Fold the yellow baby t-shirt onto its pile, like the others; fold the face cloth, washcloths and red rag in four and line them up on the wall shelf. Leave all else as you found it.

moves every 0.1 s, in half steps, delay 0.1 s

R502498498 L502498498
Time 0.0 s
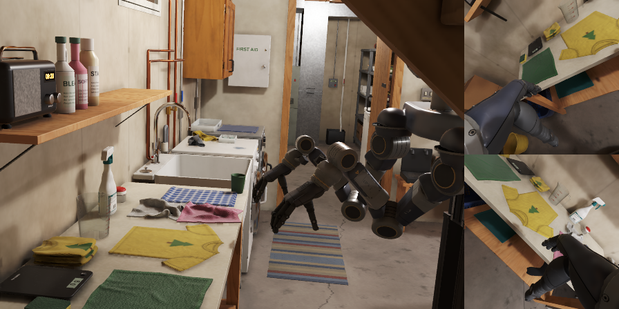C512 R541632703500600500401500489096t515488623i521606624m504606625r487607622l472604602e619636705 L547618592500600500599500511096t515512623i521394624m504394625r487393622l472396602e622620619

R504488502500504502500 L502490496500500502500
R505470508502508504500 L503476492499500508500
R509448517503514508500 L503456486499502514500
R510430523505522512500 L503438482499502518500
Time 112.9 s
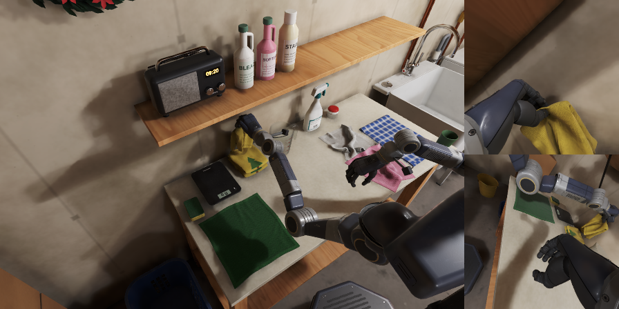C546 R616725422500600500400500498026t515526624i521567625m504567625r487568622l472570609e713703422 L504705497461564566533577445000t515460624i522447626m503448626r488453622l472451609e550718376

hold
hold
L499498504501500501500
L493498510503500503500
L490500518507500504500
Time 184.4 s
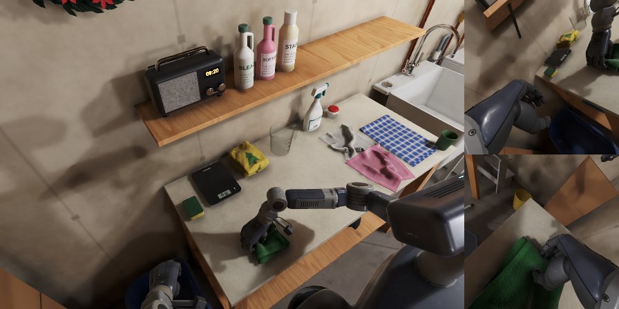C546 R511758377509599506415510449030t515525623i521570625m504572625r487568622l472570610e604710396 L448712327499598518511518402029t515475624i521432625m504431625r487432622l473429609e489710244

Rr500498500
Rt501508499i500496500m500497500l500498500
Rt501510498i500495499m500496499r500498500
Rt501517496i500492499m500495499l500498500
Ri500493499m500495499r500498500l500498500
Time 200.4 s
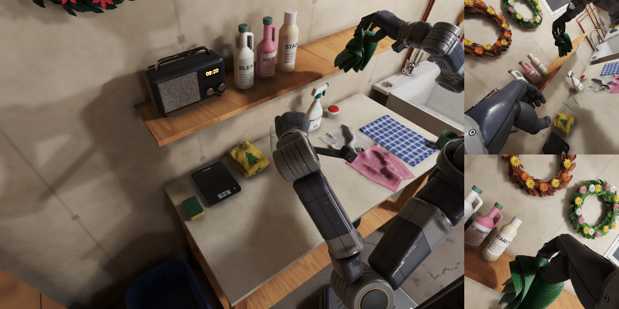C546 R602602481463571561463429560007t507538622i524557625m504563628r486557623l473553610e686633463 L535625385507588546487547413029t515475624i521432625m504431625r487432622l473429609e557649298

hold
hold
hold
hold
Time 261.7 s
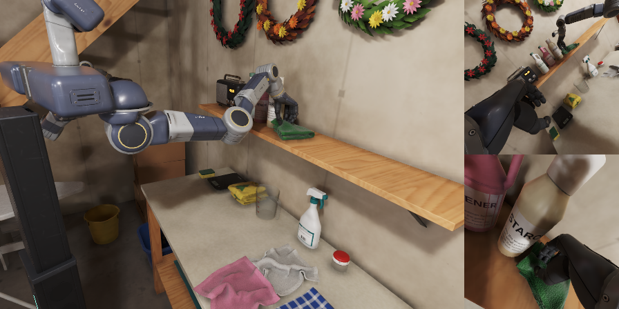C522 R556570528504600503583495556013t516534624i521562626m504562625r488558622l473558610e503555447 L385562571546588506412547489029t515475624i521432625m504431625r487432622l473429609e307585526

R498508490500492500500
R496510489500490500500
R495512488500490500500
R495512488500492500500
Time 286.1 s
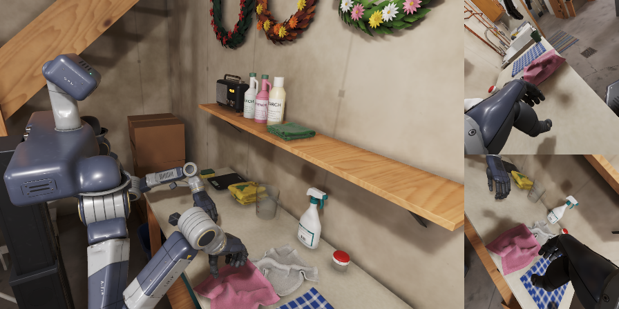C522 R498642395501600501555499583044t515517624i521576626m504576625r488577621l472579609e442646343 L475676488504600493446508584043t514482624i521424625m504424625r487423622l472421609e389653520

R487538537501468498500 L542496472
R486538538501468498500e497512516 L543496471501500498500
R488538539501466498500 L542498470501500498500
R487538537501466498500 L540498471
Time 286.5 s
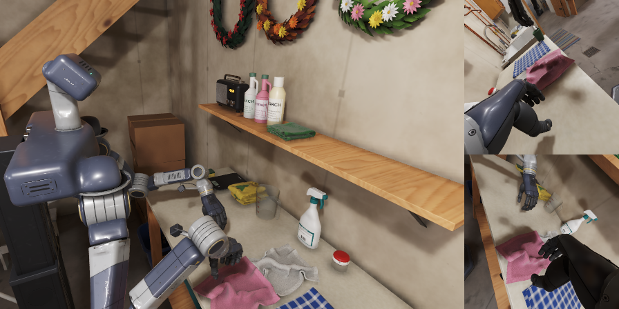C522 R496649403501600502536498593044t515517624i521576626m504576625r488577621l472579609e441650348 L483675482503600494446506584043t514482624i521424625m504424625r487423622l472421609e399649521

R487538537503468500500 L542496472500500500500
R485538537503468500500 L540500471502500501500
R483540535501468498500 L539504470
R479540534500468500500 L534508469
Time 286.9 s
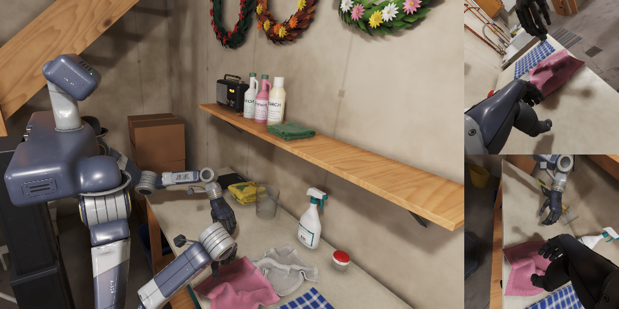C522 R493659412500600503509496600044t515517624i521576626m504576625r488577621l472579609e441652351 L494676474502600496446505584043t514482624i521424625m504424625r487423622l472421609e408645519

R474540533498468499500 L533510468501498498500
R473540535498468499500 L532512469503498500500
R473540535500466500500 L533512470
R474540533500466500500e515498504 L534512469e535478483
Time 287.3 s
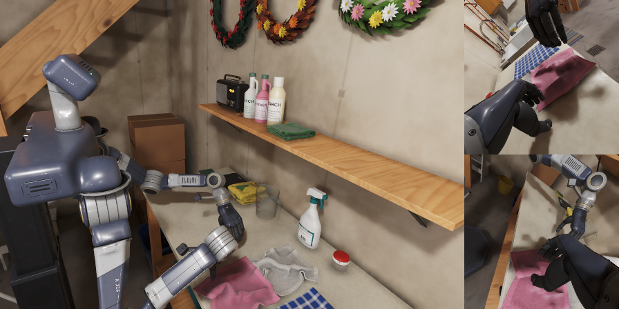C522 R489668419500600503484497599044t515517624i521576626m504576625r488577621l472579609e441654354 L502678468501600497445503584043t514482624i521424625m504424625r487423622l472421609e416641516

R474540533500468500500 L533512468500500500500
R474540533498468499500 L532512469502500501500
R473540535498468499500 L532510469
R477534530500472500500 L529508472501500498500
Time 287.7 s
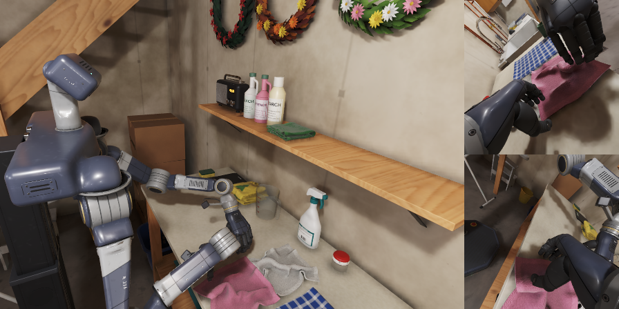C522 R484677427499600502460498592044t515517624i521576626m504576625r488577621l472579609e444654356 L510681461500600498445502584043t514482624i521424625m504424625r487423622l472421609e424637511

R482526524500478500500 L521508478
R488516514500488500500 L510504488
R493506505 L501500496500500500500
hold
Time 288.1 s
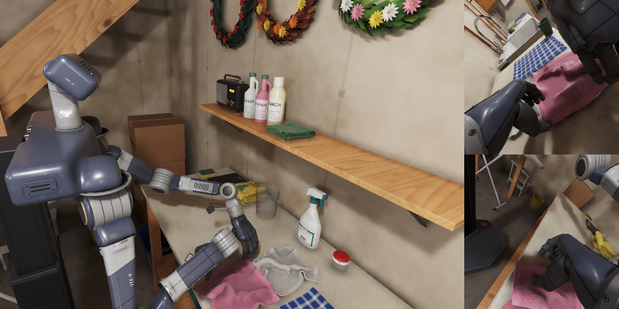C522 R481683431499600501448498585044t515517624i521576626m504576625r488577621l472579609e447654358 L514683457501600498445502584043t514482624i521424625m504424625r487423622l472421609e429634506

hold
hold
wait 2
R499498504
R498498506
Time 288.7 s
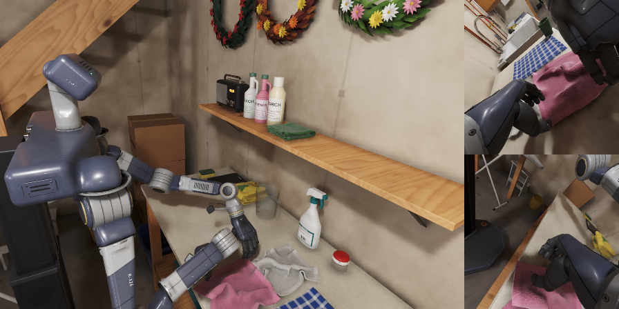C522 R481683431499600501448498585044t515517624i521576626m504576625r488577621l472579609e447654358 L514683456501600498446502584043t514482624i521424625m504424625r487423622l472421609e429634506

R497500503
hold
hold
R497512497500496500500 L497512500
R498526496501494498500 L496528502
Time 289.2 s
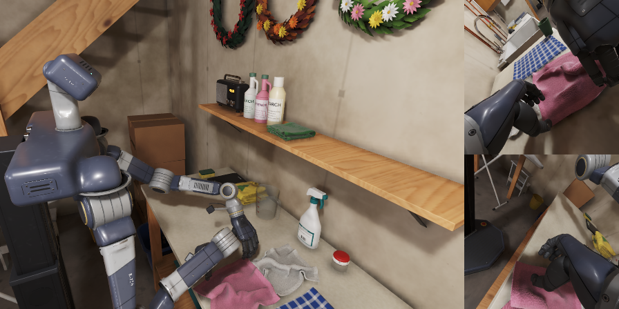C522 R481683431499600501448498585044t515517624i521576626m504576625r488577621l472579609e448654358 L514683456501600498446502584043t514482624i521424625m504424625r487423622l472421609e429634506

R500532497501494498500 L496534502
R500532497 L497532500500502497500
R498532499498496499500 L497532500
R497530497498494499500 L496530502
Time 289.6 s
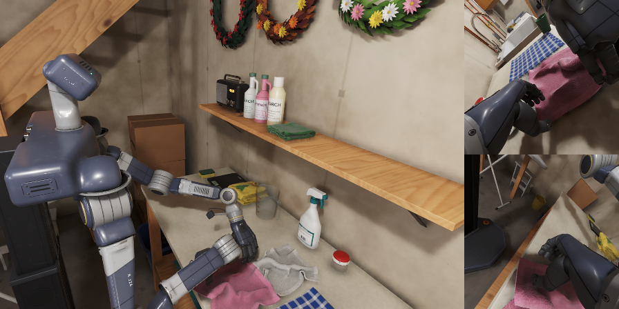C522 R482689431499600502445498583044t515517624i521576626m504576625r488577621l472579609e446655359 L514689456501600498446502584043t514482624i521424625m504424625r487423622l472421609e428636504

R497518497 L496518502
R498506499
hold
hold
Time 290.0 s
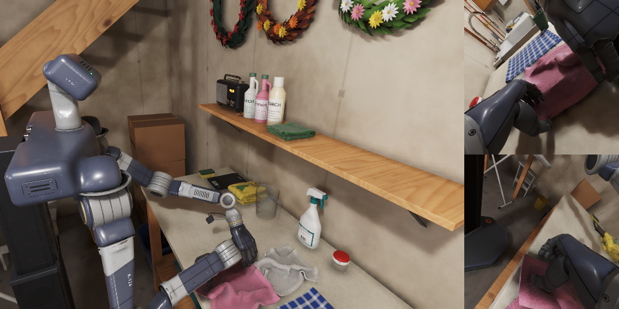C522 R482694430499600501443499582044t515517624i521576626m504576625r488577621l472579609e445655359 L514694457501600498446502584043t514482624i521424625m504424625r487423622l472421609e428637503

hold
R497500500 L497500500
R497504500 L497502500
R497506500 L497502500
R497506500 L497502500
R497506500
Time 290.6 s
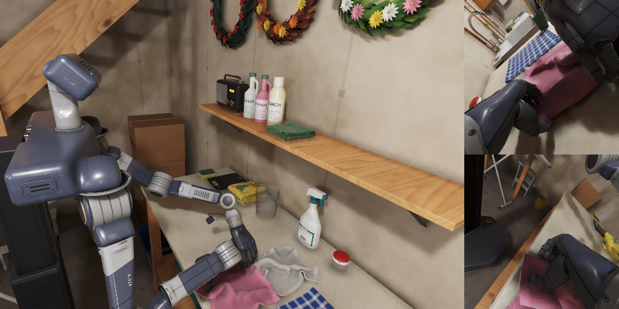C522 R482694430500600501443499582044t515517624i521576626m504576625r488577621l472579609e445656359 L514694457502600498446502584043t514482624i521424625m504424625r487423622l472421609e428637503

R497504500 L497502500
R497504500
L499502502
L499502502
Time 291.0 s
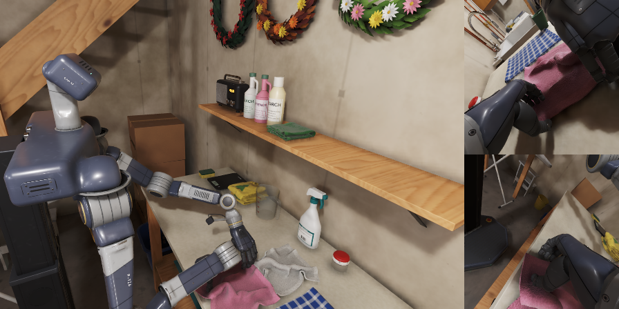C522 R482695430500600501443499582044t515518624i521576626m504576625r488577621l472579609e445656359 L514695457502600498446502584043t514482624i521424625m504424625r487423622l472421609e428637502

Rt500499501
R497504500 L497502500
Ri500499499r500497500l500497500 Lt501499500r500503500l500502500
Rt500504500i500496500m500499500r500493500l500493500 L497502500t501495499i500502500m500501500r500506500l500506500
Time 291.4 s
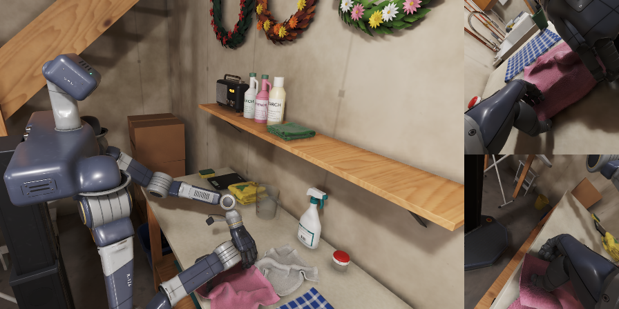C522 R482695430500600501443499582044t515518624i521576626m504576625r488577621l472579609e445656359 L514695457502600498446502584043t514482624i521424625m504424625r487423622l472421609e428637502

Rt500502500i500498500m500498500r500499500l500498500 L497504500t501490499i500504500m500502500
Rt500505499i500498500m500499500r500497500l500496500 Lt501489499i500505500
Rt500501500i500501500m500499500r500503500l500503500 Lm500502500r500502500
R497504503l500502500 Lt500497500i500504500m500503500r500503500l500502500
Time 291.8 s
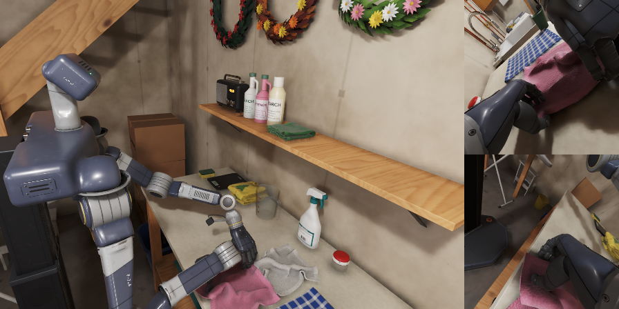C522 R482695430500600501443499582040t515519624i521573625m504575625r488573621l472574609e445656359 L514696456502600498446503584031t516472623i521427625m504426625r487429622l472427609e428637502

Ri501500500r500499500l500500501 Lt499500500l500503500
Rt501506499i500496499m500499500r500495500l500495500 L496506502t499503500i500502500r500501500l500501500
Rt500503500i500498500m500498500r500499500l500499500 Lt499506501i500499500m500500501r500497500l500498500
Rt500506499i500498500m500499500r500497500l500497500 L497504503t500507501r500496500l500496500
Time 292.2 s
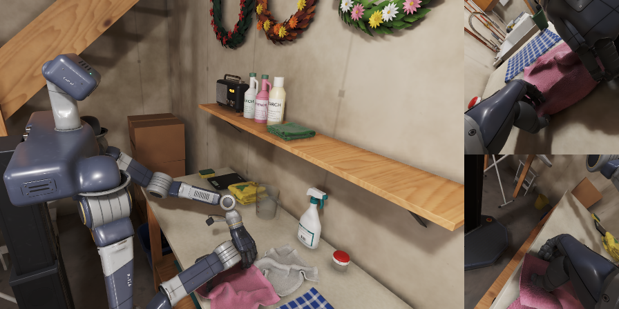C522 R482695430500600501443499582039t515519624i521572625m504574625r488571622l472573609e445656359 L514696456502600498446503584029t515472623i521429625m504428625r487431622l472429609e428637502

Rt501511499i500496500m500498500r500497500l500498500 Lt500506501r500496500l500496500
Rt501514498i500494499m500497499l500496500 Li500498500m500499500
Rt501514498i500494499r500497500 L496504502t500499500i500499500m500501500r500502500l500502500
Ri500495499m500496499r500497500l500496500 Lr500504500l500504500
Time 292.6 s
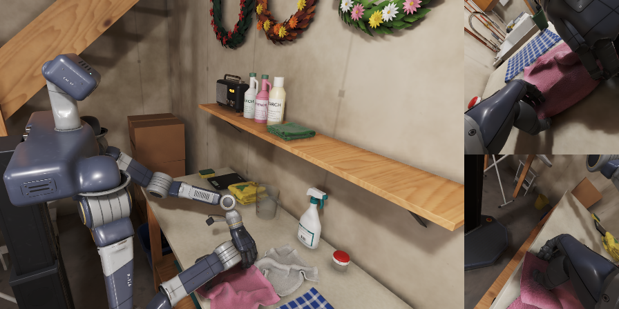C522 R482695430500600501443499582025t516529623i521567625m504571625r488568621l472571609e445656359 L514696456502600498446503584036t515479624i521428625m504428625r487427622l472425609e428637502

Rt500503500i500498500m500497500r500497500 Lt500493499i500502500m500502500r500506500l500506500
R497502500t500498501r500497500l500496500 Lt501490498i500504499m500503499r500504500
R497504500t499496501i500501501m500499501r500497500
Rm500499501r500497500l500497500 Lt500496499i500503500m500502500r500501500
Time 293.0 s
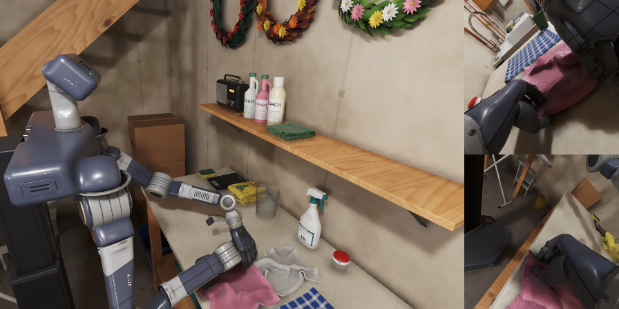C522 R482695430500600501443499582017t516534622i521565624m504568624r488565622l472566609e445656359 L514696456502600498446503584026t516471623i521430624m504430625r487433622l472431609e428637502

Rt499495501 L496504502t500501501i500501501r500501500l500501500
R497506500r500498500 Lt499503501i500500501r500502500l500502500
Rl500499500 L497506503
Rt500495502 Lm500501500r500502500l500502500
Rt500495502 Lt500501500
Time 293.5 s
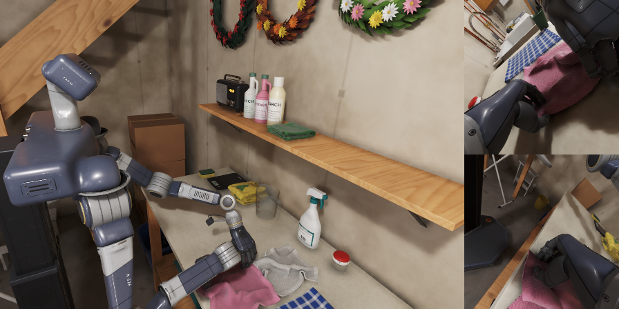C522 R481695430500600501443499582018t515533622i521565625m504567625r488562622l472564609e445656360 L514696456502600498446503584025t515471624i521431625m504431625r487435622l472433609e428637502

Rt500494502i500501500r500502500l500502500 Lt500502500r500499500l501500500
Rt500493502i500503500m500501500r500505500l500505500 Lt500503501m500500501r500497500l500497500
Rt500492501i500504500m500502500r500508500l500508500 Lt500503501r500495500l500495500
Rt500491502 L496504502
R500504497t500490502 Lt500501500m500499500
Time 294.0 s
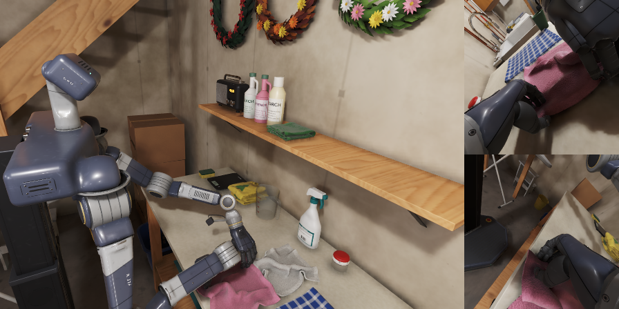C522 R481695431500600501443499582021t515532623i521568625m504568625r488568622l472570609e445656360 L514696456502600497446503584028t515475624i521431625m504431625r487432622l472430609e428637502

R500504497t500493502r500498500l500498500 Lt500499500i500501501m500501500r500501500l500501500
R500506497t500499501i500498500m500499500r500494500l500495500 Lt500495499i500501500r500506500l500505500
Rt500505499i500496499m500497499r500495500 L496506502t501490498i500503499m500503499
Rt500506499i500495499 Lt501490498i500504499m500503499l500504500
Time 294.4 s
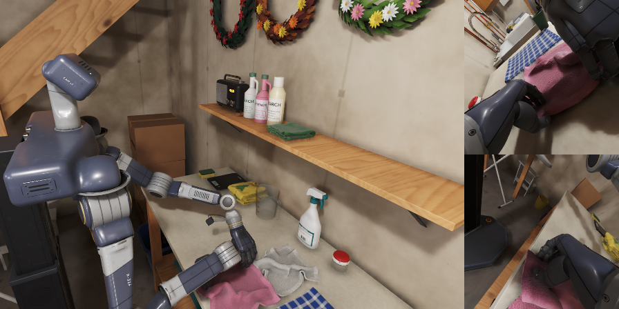C522 R481695430500600501443499582022t515531623i521568625m504569625r488566622l472568609e445656360 L514695456502600498446503584025t515472624i521432625m504432625r487434622l472432609e428637502

Rt501508498i500495499m500497499r500499500l500498500 Lt501492498
Rt501511497i500494499m500497499r500499500 Lt501490497i500506499m500503499
Rt501513496i500494498m500496499r500498500 Lt501489496i500508498m500504499r500501500l501501500
R496502502t502513495i499493498m500495499l500498500 L496506505t501488496i499509498m500505499l501502500
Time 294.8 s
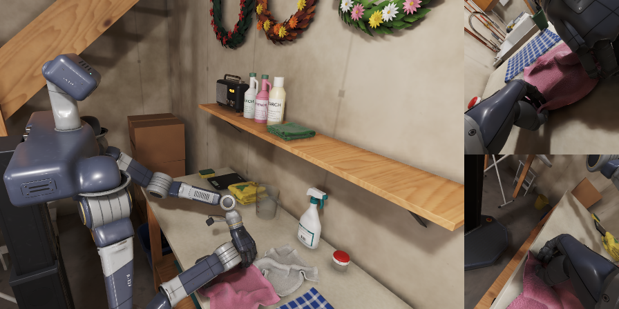C522 R482696430500600501443499582011t516538621i521563624m504565624r488564622l472566609e445656359 L514696456502600498446503584013t516462622i521435624m504435624r487437622l472434609e428637502

R496502502t502513495i499492498m500495499r500498500 Lt501488495i499509497m500505499r500502500
Rt502511496i499492498m500495499r500498500l500498500 Lt500489495m500505499r500502500l500502500
R497504500i500492498r500498500l500498500 Lt500490496i500509498r500502500l500502500
Rt502509497r500498500l500497500 Lt500492497i500508498r500502500
Rt501506498i500494498m500497499r500498500 Lt500493498i500507499
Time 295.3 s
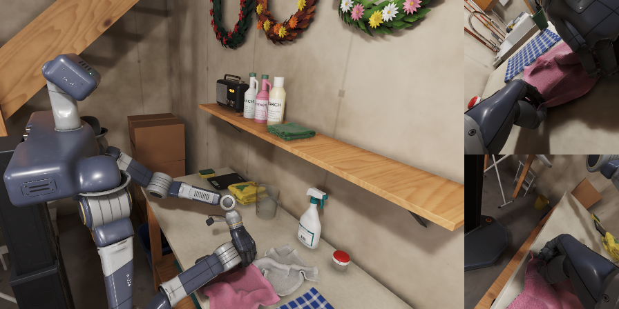C522 R481696430500600501443499582002t515544620i520560624m504562624r488561621l472563609e444656360 L514696456502600498446503584002t517455620i520438624m504439623r487439622l473437609e428637502

R499506502t501503499i500495499m500497500r500498500 L496506502t500495499m501503500r500502500l500502500
Rt501505499i500494499l501499500 Lt500492497i500508498
R497504500t503516493i499488496m500494498 Lt502481491i500514495m501507498r500502500l500502500
Rt503521490i499485495m500492497r500499500l500499500 Lt502479489i499516494m500508497
Rt503522489i499485494l500498500 L496506502t502479489i499516494l500501500
Rm501492497r500498500 Lt502479489m500508497r500501500l500501500
Rt504522488i500484494m501491497l500498500
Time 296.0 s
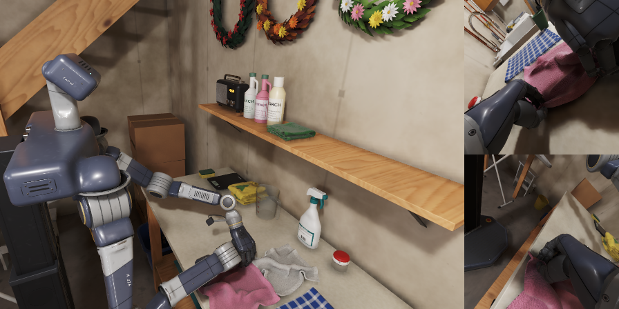C522 R481696430500600502443499582000t515545621i520560624m503560624r488558621l472559609e444656360 L514696456502600498446503584000t517455620i520439624m504440624r488442622l473440609e428637502

Lt502478489i500517494m501509497r500501500l500501500
Rt504523488i499483494r500499500 L496504502r500501500
Rr500499500l500499500 Ll500501500
Rr500499500 Li499518493m500510496r500502500l500501500
Ri500482493m501490496r500499500l500499500 Lt502477488l500501500
Rt504524487r500499500 Ll500501500
hold
Rl500499500 Li499519493
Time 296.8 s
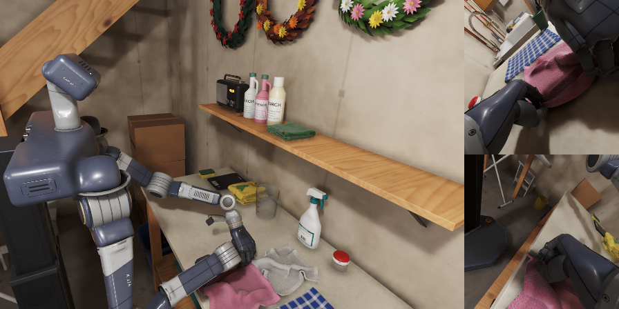C522 R481696430500600502443498582000t516545621i522559625m504559625r488555621l472557609e444656360 L514696457502600498446503584000t517455621i521439625m504441625r488445622l472442609e428637502

R498504499 L496502502
R497492500500502500500 L499492502
R499478502499506502500r500499500 L502478501m501510496l500501500
R500458506499510502500 L503458500502502501500r500501500
R499444510500510500500t502525487 L503444503t502476487
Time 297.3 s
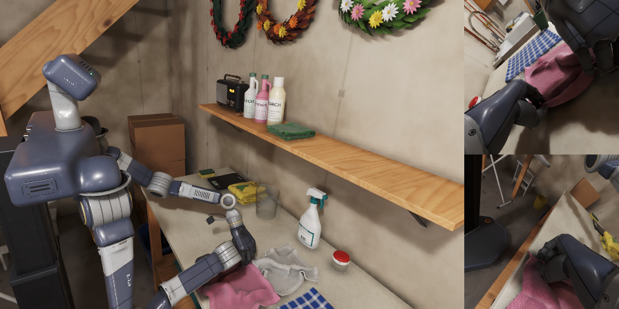C522 R482694430499600502444498583000t517545621i523559625m504558625r488554621l472556609e445656360 L514695457501600498446502584000t517455621i521439625m504441625r488445622l472443609e428637502

R496440515500510500500 L501438508502502501500i499519493
R494442519500510500500i497482493 L500440513
R493442523498510499500m500490496 L498442514500504500500
R493442523498510499500 L499442517m500510496
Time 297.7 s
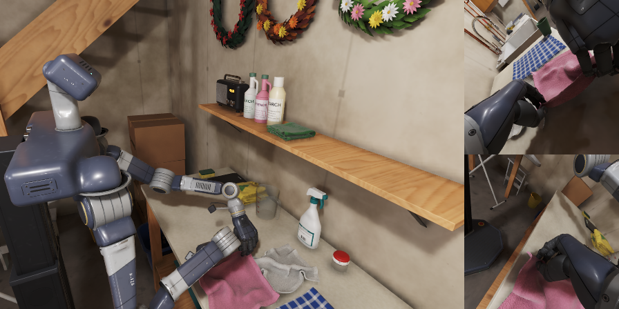C522 R482681433499600501451498587000t517545621i523560625m504559625r488554621l472556609e448655360 L515681458501600499448501585000t517455621i521439625m504441625r488446622l472444609e430633505

R493444523498510499500l500499500 L499442517500504500500l500501500
R493444523500510500500t503525486i498481492r500499500 L497442516500504500500i499520493
R493444523500510500500e544480503 L497442516500504500500t502475487r500501500
R493444523498510499500 L497442519i500520492e511470518
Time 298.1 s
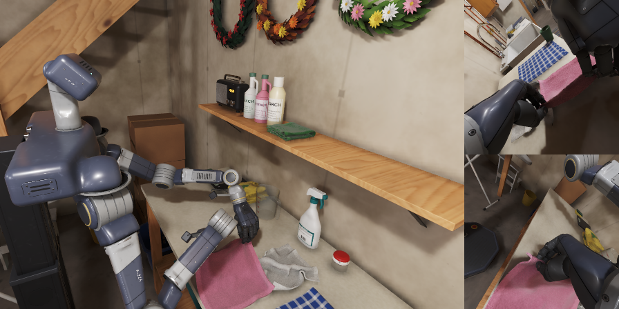C522 R481669438499600500458499591000t516545621i522559625m504558625r488553621l472555609e456652361 L515669461501600499450501587000t517455621i520439625m503442625r488446622l472445609e432629508

R489446528498508499500 L495446522500502500500m501510495l500501500
R487450534498506499500 L489450528t502474486i499521491r500501500
R483452535498506499500 L486452532497502500500
R480454538497506500500 L483452535
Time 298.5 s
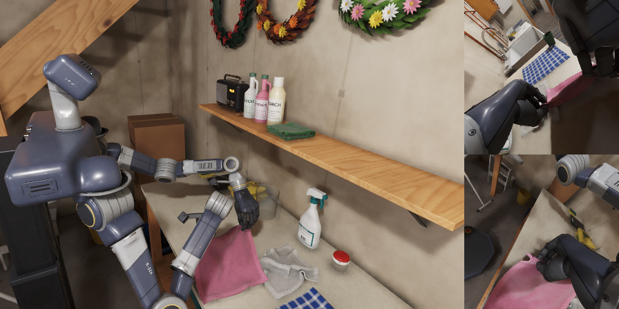C522 R480657444500600499464501593000t516545621i521559625m504558625r488553621l472555609e466647363 L515657466501600499452501587000t518455622i522439626m503445624r488447622l472446609e433624512

R479456540497504500500 L482454537498502499500
R479456540497504497500 L480456536498502499500
R480454538497504497500 L480454536
R480456536498504499500 L482454537498500499500
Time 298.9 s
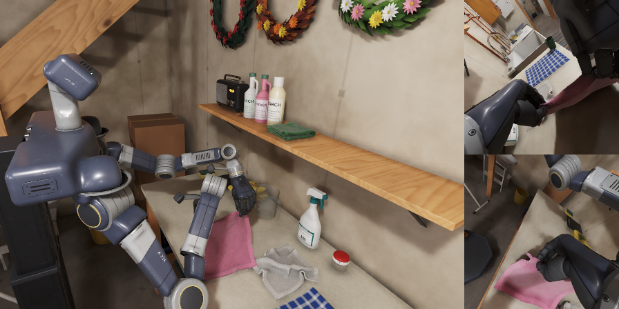C522 R476647453501600497467503594000t515545621i521559625m504558625r488553621l472555609e477641370 L512648474501600497453503588000t517454622i519439626m503445624r488448622l472446609e431622517

R483466530498504499500 L484464528498502499500
R488474521 L488476521
R494486510 L492486509
hold
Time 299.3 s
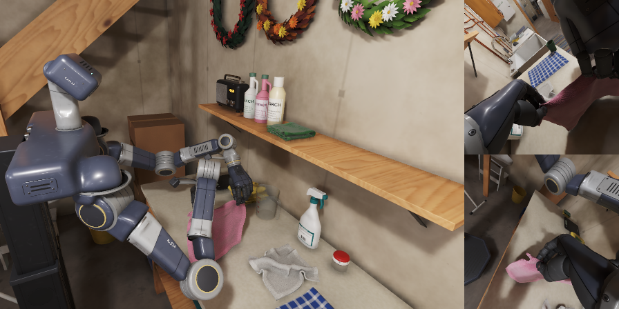C522 R473640459502600495469505595000t515545621i521559625m504558625r488553621l472555609e485634378 L509640480502600496454504588000t517454622i519439626m503445624r488448622l472446609e430620521

hold
hold
hold
hold
